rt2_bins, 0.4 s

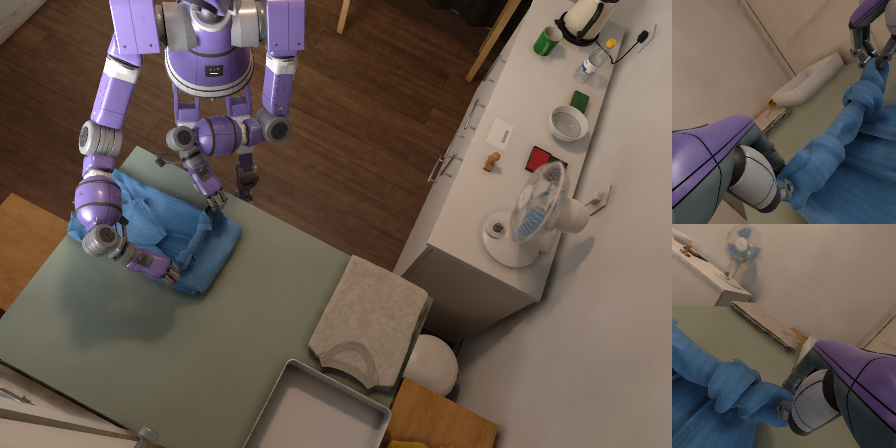R 597 -199 906, 17 29 -94, 47 81 34, 0, tips 15 48 120, 18 60 125, 4 57 124, -12 54 122. L 396 -58 897, 30 16 -94, -83 -44 -34, 1, tips 15 -44 122, 17 -60 125, 3 -59 125, -13 -54 121. Base. Camera 1107 -88 2426, -35 23 -91, 21 96 16

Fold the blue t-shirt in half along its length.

0 128 128 128 128 128 128 255 128 128 128 128 128 128 128 128 128 128 128 128 128 128 128 128 128 128 255 128 128 128 128 128 128 128 128 128 128 128 128 91 75 128
